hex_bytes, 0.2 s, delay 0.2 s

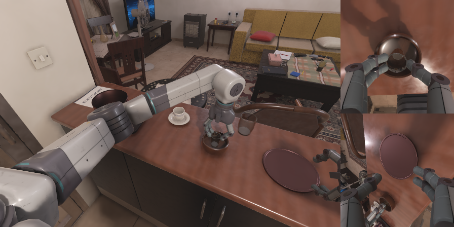R 416 458 268, 9 81 58, -13 58 -80, 61, tips 0 -39 146, 12 39 147, -12 39 147. L 174 513 479, -2 100 2, 82 3 -58, 33, tips 0 25 145, 12 -25 146, -12 -25 147. Camera 1514, -2 64 77, 100 3 0

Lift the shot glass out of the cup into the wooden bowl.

80080080080080080084B800800800800800800800800800800800800800800800B758008378048007D88018007D8800
